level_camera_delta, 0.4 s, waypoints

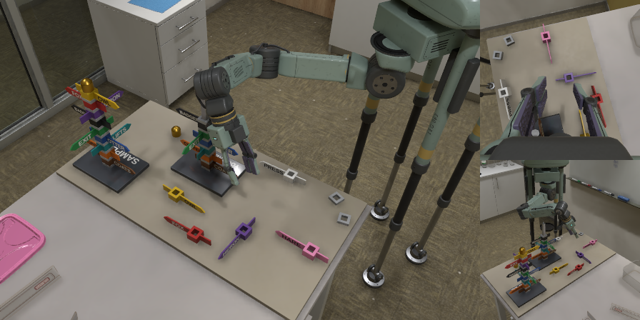R 8 845 775, 30 90 -33, -75 0 -66, 48. Base. Camera 1802, 0 72 70, 100 0 0

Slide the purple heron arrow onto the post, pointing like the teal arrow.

R501533480500414500500 B500500500
